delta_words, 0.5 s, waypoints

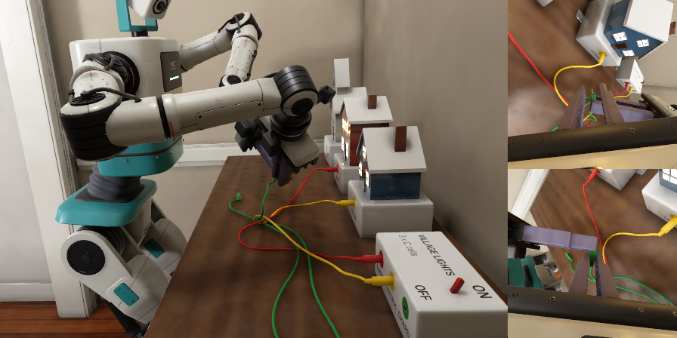R 43 256 820, -7 74 67, 48 61 -63, 13. L 62 253 846, 47 62 -63, 38 -79 -49, 28. Base. Camera 352, -1 28 96, 100 5 0

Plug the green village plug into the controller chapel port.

R right 1 near 12 tipaway 0 close 13 L left 16 up 23 away 25 B500500500
